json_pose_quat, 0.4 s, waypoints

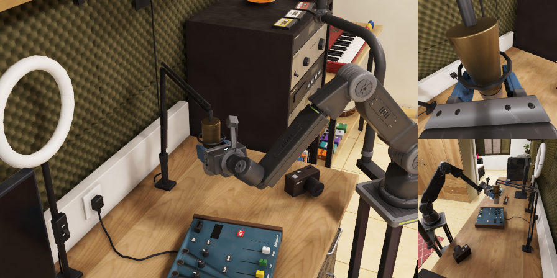R 511 -166 1076, 17 -97 -18, -98 -17 0, 57. Camera 903 996 1817, -27 -82 -50, -95 32 -2
{"arm": {"position": [0.511, -0.166, 1.076], "rotation": [0.412, 0.587, -0.493, 0.492], "gripper": 0.057}}

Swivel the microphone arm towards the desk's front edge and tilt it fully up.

{"arm": {"gripper": 0.047}}
